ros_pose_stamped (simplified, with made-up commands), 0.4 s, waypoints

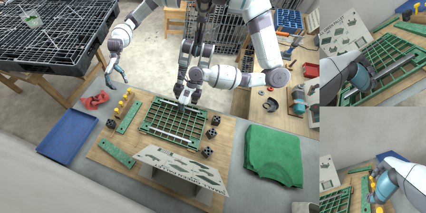R 544 -369 992, 34 62 -71, 88 -47 0, 62, tips 21 17 153, 30 99 155, 6 100 154. L 473 41 835, -1 -3 -100, -100 3 1, 10, tips 22 -40 153, 29 -71 154, 6 -71 154. Base. Camera 1027 136 1726, -48 -23 -85, -37 93 -5
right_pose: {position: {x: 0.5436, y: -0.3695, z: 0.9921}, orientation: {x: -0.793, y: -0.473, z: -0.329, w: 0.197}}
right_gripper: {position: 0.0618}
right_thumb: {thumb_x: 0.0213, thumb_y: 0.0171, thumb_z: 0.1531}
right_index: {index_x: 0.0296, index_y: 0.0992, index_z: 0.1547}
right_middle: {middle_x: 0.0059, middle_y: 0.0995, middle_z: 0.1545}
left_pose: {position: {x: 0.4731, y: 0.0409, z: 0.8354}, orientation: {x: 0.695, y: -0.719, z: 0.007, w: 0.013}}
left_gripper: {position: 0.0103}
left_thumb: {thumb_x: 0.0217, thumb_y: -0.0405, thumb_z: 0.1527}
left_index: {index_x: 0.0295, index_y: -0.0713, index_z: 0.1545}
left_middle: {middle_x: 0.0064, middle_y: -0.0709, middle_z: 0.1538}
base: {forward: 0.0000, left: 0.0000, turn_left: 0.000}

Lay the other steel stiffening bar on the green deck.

right_pose: {position: {x: 0.5432, y: -0.3694, z: 0.9919}, orientation: {x: -0.793, y: -0.473, z: -0.329, w: 0.197}}
right_gripper: {position: 0.0622}
right_thumb: {thumb_x: 0.0213, thumb_y: 0.0169, thumb_z: 0.1531}
right_index: {index_x: 0.0295, index_y: 0.0994, index_z: 0.1548}
right_middle: {middle_x: 0.0060, middle_y: 0.0996, middle_z: 0.1544}
left_pose: {position: {x: 0.4731, y: 0.0408, z: 0.8242}, orientation: {x: 0.695, y: -0.719, z: 0.007, w: 0.013}}
left_gripper: {position: 0.0000}
left_thumb: {thumb_x: 0.0227, thumb_y: -0.0605, thumb_z: 0.1459}
left_index: {index_x: 0.0298, index_y: -0.0589, index_z: 0.1501}
left_middle: {middle_x: 0.0064, middle_y: -0.0638, middle_z: 0.1507}
base: {forward: 0.0000, left: -0.0001, turn_left: 0.000}
